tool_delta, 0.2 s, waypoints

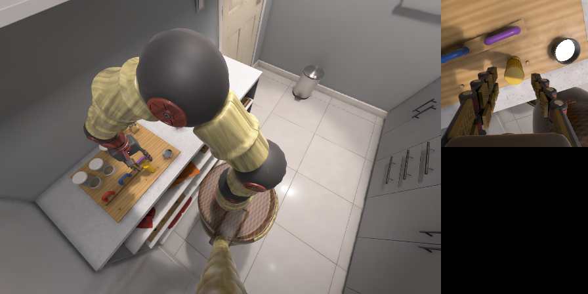R -358 666 257, 0 100 0, 79 0 61, 51. Base. Camera 795, 0 89 45, 100 0 0

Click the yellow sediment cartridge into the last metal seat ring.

R501500529499500500500 B500501500
